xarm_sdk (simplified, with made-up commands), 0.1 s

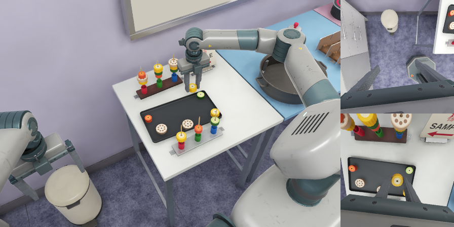R 682 -231 117, 0 0 -100, -23 -97 0, 41. L 496 415 295, 0 0 -100, 0 -100 0, 128. Base. Camera 20 338 1014, 52 -35 -78, -59 -81 -3
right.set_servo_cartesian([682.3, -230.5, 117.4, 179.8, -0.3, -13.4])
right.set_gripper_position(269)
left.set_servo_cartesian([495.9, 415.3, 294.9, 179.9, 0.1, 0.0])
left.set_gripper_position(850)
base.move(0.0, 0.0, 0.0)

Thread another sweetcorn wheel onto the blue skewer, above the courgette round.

right.set_servo_cartesian([633.1, -222.6, 168.0, 179.7, 0.1, -13.3])
right.set_gripper_position(203)
left.set_servo_cartesian([496.1, 415.2, 294.8, 180.0, 0.1, 0.0])
